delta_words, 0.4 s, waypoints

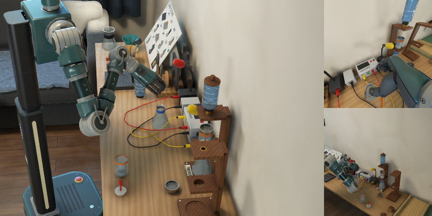R 17 1154 1744, 39 82 42, 74 0 -68, 66, tips 15 6 125, 22 87 126, 5 87 126, -13 88 122, -28 90 109. Base. Camera 2175, 2 59 80, 100 -4 0

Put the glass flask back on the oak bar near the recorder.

done
